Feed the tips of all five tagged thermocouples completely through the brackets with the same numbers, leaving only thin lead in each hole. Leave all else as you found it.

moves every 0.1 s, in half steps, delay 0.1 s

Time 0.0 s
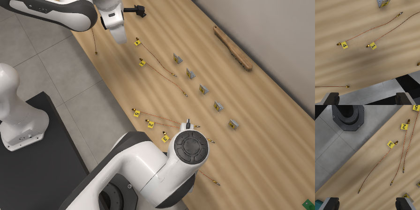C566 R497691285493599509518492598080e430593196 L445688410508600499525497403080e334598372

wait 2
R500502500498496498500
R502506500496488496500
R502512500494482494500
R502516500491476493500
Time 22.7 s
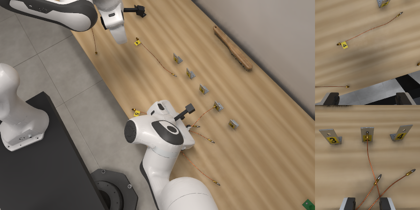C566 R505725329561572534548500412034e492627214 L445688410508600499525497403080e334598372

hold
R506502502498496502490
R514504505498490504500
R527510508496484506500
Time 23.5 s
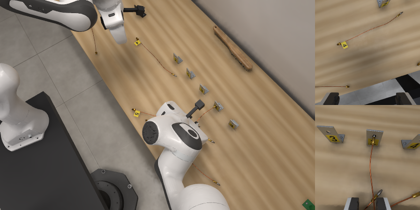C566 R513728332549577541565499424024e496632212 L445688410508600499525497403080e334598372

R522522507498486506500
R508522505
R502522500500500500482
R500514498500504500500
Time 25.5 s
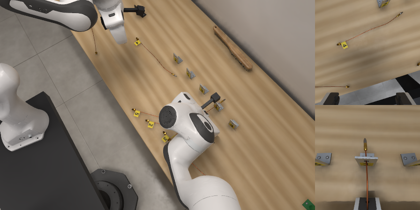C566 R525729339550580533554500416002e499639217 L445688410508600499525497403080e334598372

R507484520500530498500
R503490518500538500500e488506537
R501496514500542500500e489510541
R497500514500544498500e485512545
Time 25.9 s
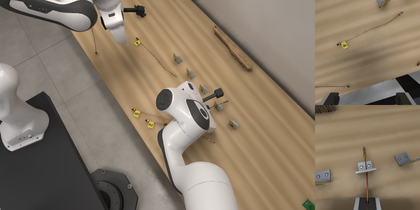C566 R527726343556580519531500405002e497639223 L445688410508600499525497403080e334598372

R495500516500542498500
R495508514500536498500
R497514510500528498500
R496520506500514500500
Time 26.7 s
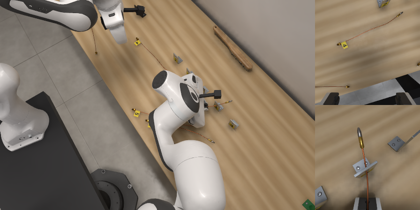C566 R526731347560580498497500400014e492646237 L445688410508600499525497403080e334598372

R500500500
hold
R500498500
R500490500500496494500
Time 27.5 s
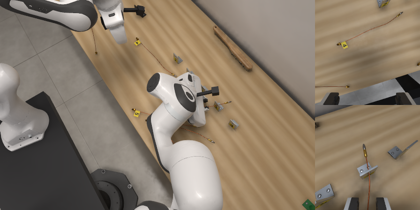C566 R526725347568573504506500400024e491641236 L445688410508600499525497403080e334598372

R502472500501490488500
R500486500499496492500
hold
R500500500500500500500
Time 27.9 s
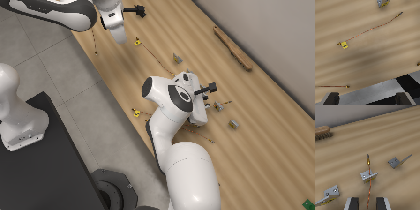C566 R526720347574567509513500401024e490637233 L445688410508600499525497403080e334598372

hold
L498500502
L489500509
L475500518
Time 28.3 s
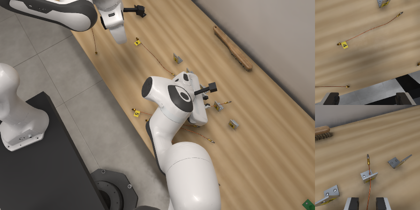C566 R526720347574567509513500401024e490637233 L444688410508600499525497403080e334598372

L456500531
L439500542
L424500555
L416500560
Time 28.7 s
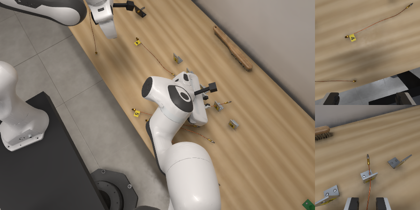C566 R526720347574567509513500401024e490637233 L433688418509600499525497403080e325599375

L420500556
L433500547
L452500535
L469500522
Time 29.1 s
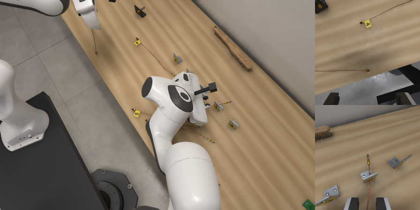C566 R526720347574567509513500401024e490637233 L417688429509600499525496403080e311602377

L487500509
L496500502
hold
hold
R500500500
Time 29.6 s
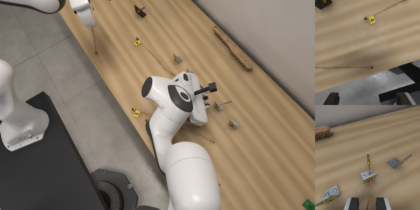C566 R526720347574567509513500401024e490637233 L413688431509600499525497403080e308603377

R497500508
R488498529502500500500
R472498556502498500500
R455498579
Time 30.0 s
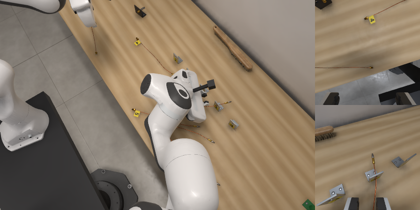C566 R524719352574567510513501401024e489638235 L414688431508600499525497403080e308603377

R440502592502498502500
R424506599502496502500
R414510598
R406512591500496500500
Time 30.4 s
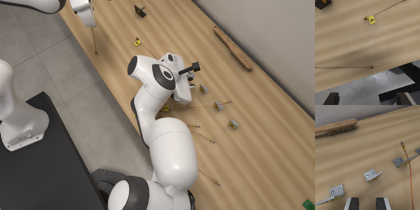C566 R510720372572568512515501401024e481646250 L414688431508600499525497403080e308603377

R407514576
R416514560500496498500
R433514541498496498500
R457508523
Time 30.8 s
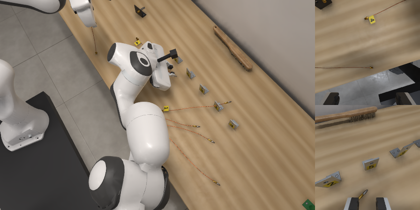C566 R491723387572568512516500401024e466657264 L414688431508600499525497403080e308603377

R483504511
hold
R500500500
hold
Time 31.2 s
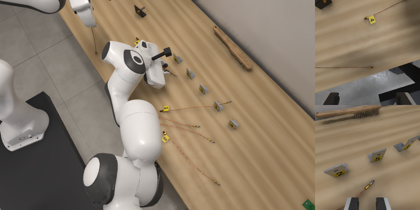C566 R487724389572568512517500401024e461659267 L413688431508600499525497403080e308603377

hold
R504506502
R512516501
R522530503
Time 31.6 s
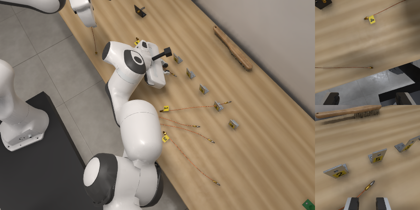C566 R488725389572568512517500401024e461660267 L414688431508600499525497403080e308603377

R530538504
R522538505
R512530503
R504520502
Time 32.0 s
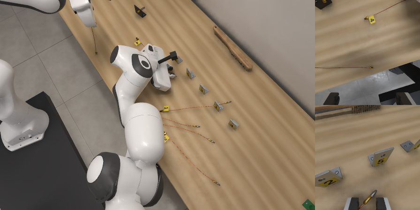C566 R493733390572568512517500401024e461665268 L414688431508600499525497403080e308603377

R502514500
R494506496500502504500
R485502491499506510500
R479500483499508516500
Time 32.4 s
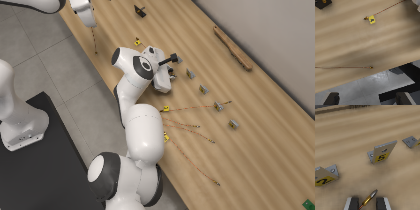C566 R492735389570571511515500401024e461667268 L414688431508600499525497403080e308603377

R472502476497512522500
R468502474496518528500
R462502478498522532500
R465502480500528536500e512508495
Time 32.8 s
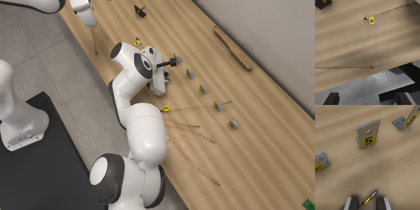C566 R486736385558582503505500400024e463664267 L414688431508600499525497403080e308603377

R467504480501532540500
R469504484502536536500
R475502490506540530500
R480504493506544526500
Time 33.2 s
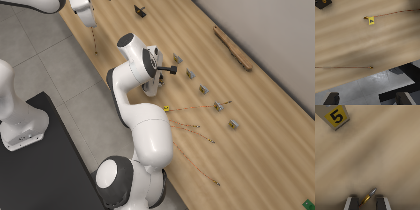C566 R479736381533594494479501402024e465666266 L414688431508600499525497403080e308603377

R488502495505546520500
R484500499507546518500
R484502499509546517500
R488502499511546515500
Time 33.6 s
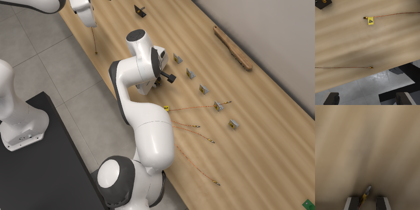C566 R475736380515598490446500416024e465668267 L414688431508600499525497403080e308603377

R488502499513544513500e535502482
R488500499513542513500
R492502499513538511500
R498502502509526507500
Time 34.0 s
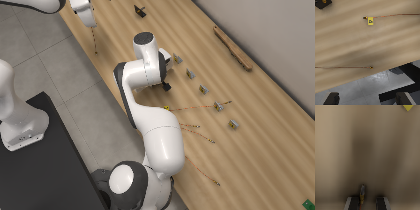C566 R473737380503600497420500440024e471668263 L414688431508600499525497403080e308603377

R508502505504514506500
R511500507
L500500500
hold
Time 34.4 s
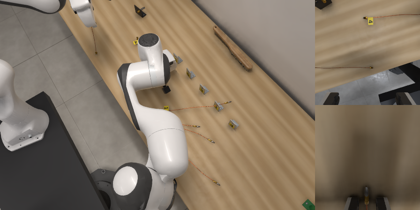C566 R474737381500600500415500448024e473668262 L414688431508600499525497403080e308603377

hold
R502504500
R502504500500498500476
R500504500
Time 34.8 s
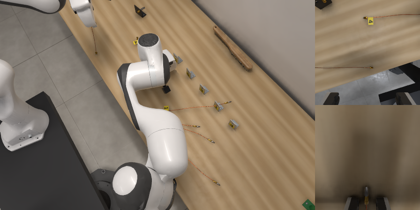C566 R474737381500600500415500447024e473668262 L414688431508600499525497403080e308603377

hold
R500504500500500500500
hold
hold
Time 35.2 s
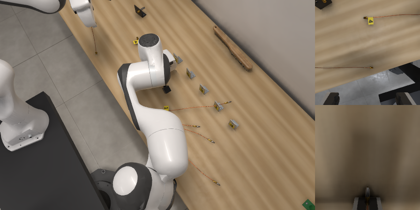C566 R474737381500600500415500447005e473668262 L414688431508600499525497403080e308603377

hold
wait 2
R498488500
R498466500
R500434500
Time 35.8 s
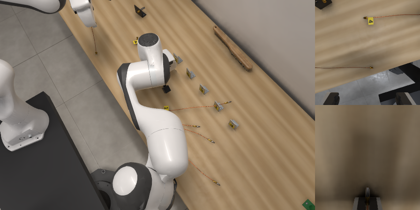C566 R474735381500600500415500447005e473668262 L414688431508600499525497403080e308603377

R500414500e500466494
R502402500e496462496
R506400496498498500500e494458496
R517404483500486500500e507458485
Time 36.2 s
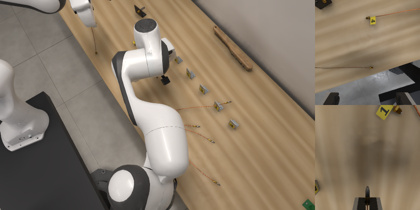C566 R474716381500600500415500447005e473660261 L414688431508600499525497403080e308603377

R532422468500474500500
R549454455500466500500
R553482450498460500500
R557498446498458502500
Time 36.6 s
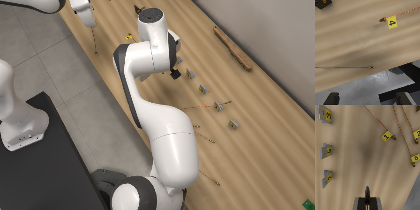C566 R482702373501600501429501429005e478651255 L413688431509600499525497403080e308603377

R557500446498458502500e551496446
R557500446500458502500
R557502446500458502500
R557500446500458500500
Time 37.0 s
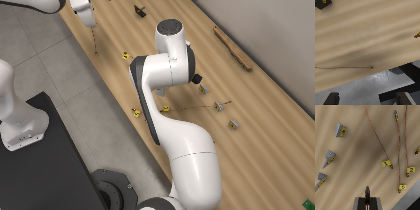C566 R494702361500600500457500410005e489649243 L414688431509600499525497403080e308603377

R557500446498458500500e533500450
R555500446498458500500e531504452
R555502446498458502500
R555500448500458502500
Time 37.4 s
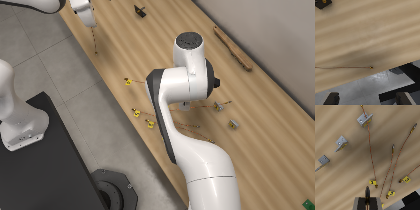C566 R507702349500600500490500401005e497649231 L414688431508600499525497403080e308603377

R557500448500458500500
R557500446500458500500e521504452
R555500446500458500500e519508453
R555502446498458500500e517506455
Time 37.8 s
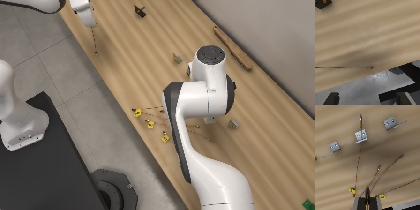C566 R519701338500600501524500403005e502649220 L414688431509600499525497403080e308603377

R555500446498458500500e513506457
R555500448500458502500
R555506446500460500500
R553524450502462498500
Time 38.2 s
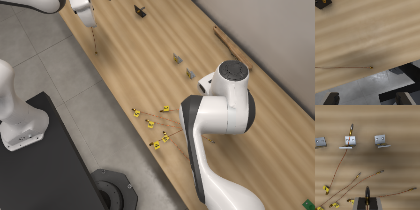C566 R532702326500600500555500417005e505650210 L414688431508600499525497403080e308603377

R545546457504466496500
R532572472507478491500e513536459
R515586487509490489500e514544465
R504584498509498489500e510538475
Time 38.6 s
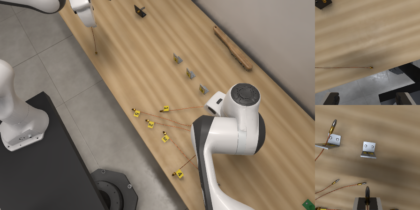C566 R540714318504600505572500431005e508655200 L413688431509600499525497403080e308603377

R500572502509500491500e507532483
R500554500
R500536500
R498516502
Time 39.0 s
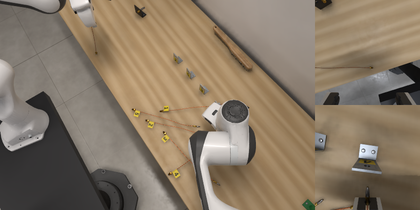C566 R541728318509599509572500431005e510662197 L414688431508600499525497403080e308603377

hold
hold
hold
hold
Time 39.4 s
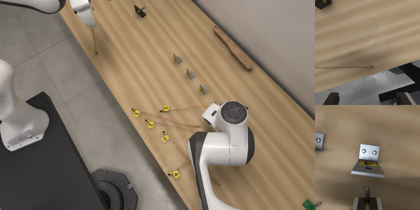C566 R541729318509599510572500431005e510663197 L414688431508600499525497403080e308603377

hold
R502500502502500498500
R504500504
R506500506500500500500
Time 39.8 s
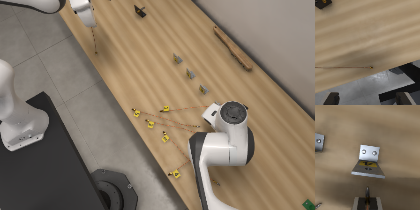C566 R541729318510599510572500431005e510663197 L414688431508600499525497403080e308603377

R509498507
R509498507
R509498507
R509500507
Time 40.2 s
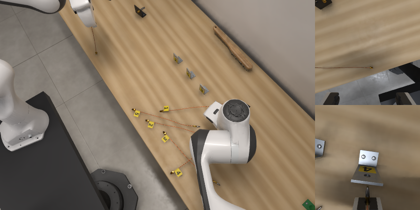C566 R543729320510599510572500431005e510663199 L414688431508600499525497403080e308603377

R509498507
R507498508
R507498510
R509500507
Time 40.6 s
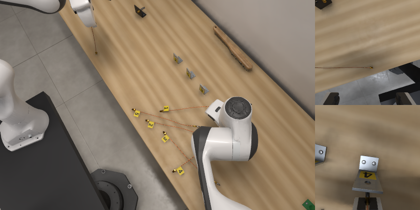C566 R544729322510599510572500431005e510663201 L414688431508600499525497403080e308603377

R509498507
R507498508
R507498508
R506500506500500500529
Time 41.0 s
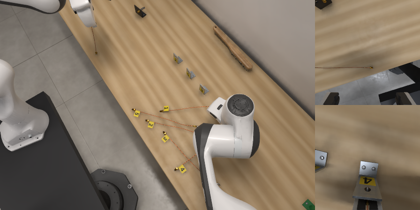C566 R546728323510599510572500431005e509663203 L414688431508600499525497403080e308603377

hold
hold
hold
hold
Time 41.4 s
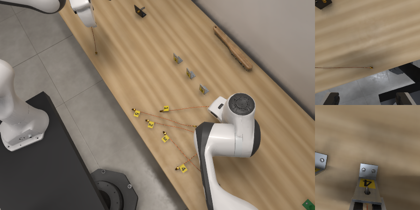C566 R547729324509599510572500431024e509663204 L414688431508600499525497403080e308603377

hold
R500498500506500496500e501506488
R500498500513500487500e504506470
R500500498521500479500e503504458
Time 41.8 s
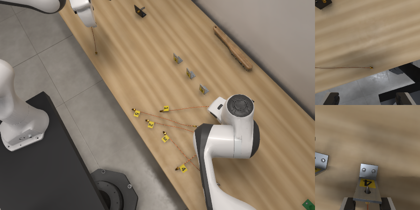C566 R547728324512598513572500431034e509664203 L414688431508600499525497403080e308603377

R498500498524500476500
R498498496526500474500
R498498498528498474500
R496500498528498474500e499512460
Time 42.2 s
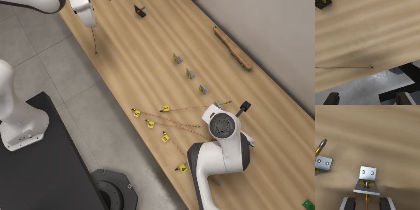C566 R546728324530590531572499431034e510664194 L414688431508600499525497403080e308603377

R498498498528500474500e500516464
R498498498526500476500e500514470
R498500498523498478500e498516476
R500500498517498485500
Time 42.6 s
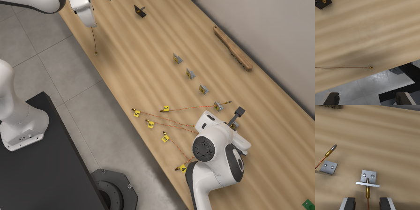C566 R546727323546575548572500431034e510666186 L414688431508600499525497403080e308603377

R500500498508500493500
hold
hold
hold
R492498495
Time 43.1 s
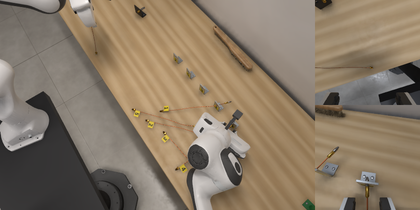C566 R546727323549570552573500431034e510668184 L414688431508600499525497403080e308603377

R481494485
R466490472
R455490463500502500500e491482460
R445494456498506502500e489484457
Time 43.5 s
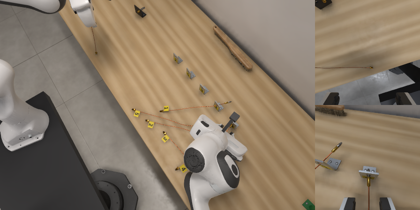C566 R541726319550570552573500431034e509665180 L414688431508600499525497403080e308603377

R443498452498510502500e487478461
R445500456498510502500e488476467
R451504461496510504500e488482473
R464504470496508504500
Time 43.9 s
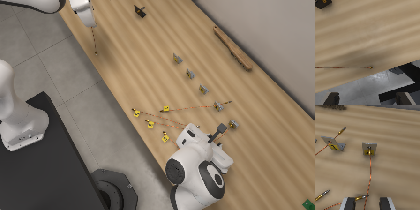C566 R529725309552570549568500427034e507661172 L413688431508600499525497403080e308603377

R477502482498504502500
R489502491
hold
hold
